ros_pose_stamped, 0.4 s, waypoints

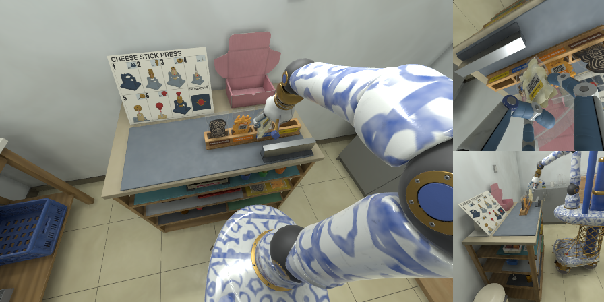R 464 15 987, 39 3 -92, 60 75 27, 62, tips 0 29 102, 39 22 147, -38 22 147. Base. Camera 12 154 1437, 58 2 -82, 4 -100 0
pose: {position: {x: 0.4644, y: 0.0147, z: 0.9872}, orientation: {x: 0.344, y: 0.918, z: 0.082, w: 0.179}}
gripper: {position: 0.0624}
thumb: {thumb_x: 0.0000, thumb_y: 0.0288, thumb_z: 0.1024}
index: {index_x: 0.0385, index_y: 0.0218, index_z: 0.1469}
middle: {middle_x: -0.0385, middle_y: 0.0223, middle_z: 0.1468}
base: {forward: 0.0000, left: 0.0000, turn_left: 0.000}

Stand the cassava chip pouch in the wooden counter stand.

pose: {position: {x: 0.5064, y: -0.0676, z: 0.9788}, orientation: {x: 0.526, y: 0.803, z: 0.194, w: 0.203}}
gripper: {position: 0.0603}
thumb: {thumb_x: 0.0000, thumb_y: 0.0289, thumb_z: 0.1024}
index: {index_x: 0.0376, index_y: 0.0215, index_z: 0.1470}
middle: {middle_x: -0.0373, middle_y: 0.0218, middle_z: 0.1469}
base: {forward: -0.0001, left: -0.0001, turn_left: 0.000}
